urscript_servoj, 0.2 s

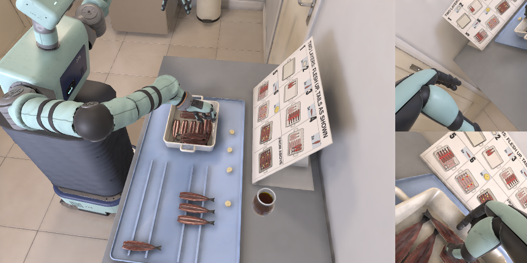R joints 121 44 -104 101 -148 69 -101, 628 -32 31, 22 1 -98, 97 7 22, 16, tips 12 19 104, 13 60 106, 5 36 59. L joints 91 112 -38 126 131 -97 75, 434 323 225, 0 0 -100, -100 0 0, 81, tips 13 10 103, 18 -89 104, 3 -90 105. Torso joints 140. Base. Camera 725 -654 827, -12 58 -81, 98 20 0
servoj([2.1093, 0.7759, -1.8233, 1.7568, -2.5836, 1.2076, -1.7603]) # right
rq_move(204) # right
set_thumb([0.012, 0.019, 0.104]) # right
set_index([0.013, 0.060, 0.106]) # right
set_middle([0.005, 0.036, 0.059]) # right
servoj([1.5797, 1.9591, -0.6713, 2.1943, 2.2803, -1.6931, 1.3058]) # left
rq_move(0) # left
set_thumb([0.013, 0.010, 0.103]) # left
set_index([0.018, -0.089, 0.104]) # left
set_middle([0.003, -0.090, 0.105]) # left
set_torso([0.140])
set_base([0.000, 0.000, 0.0000])

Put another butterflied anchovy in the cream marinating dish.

servoj([2.1419, 0.7952, -1.8182, 1.7772, -2.5545, 1.2267, -1.7777]) # right
rq_move(201) # right
set_thumb([0.012, 0.018, 0.104]) # right
servoj([1.5801, 1.9605, -0.6710, 2.1951, 2.2811, -1.6927, 1.3055]) # left
set_base([0.000, 0.000, -0.0002])
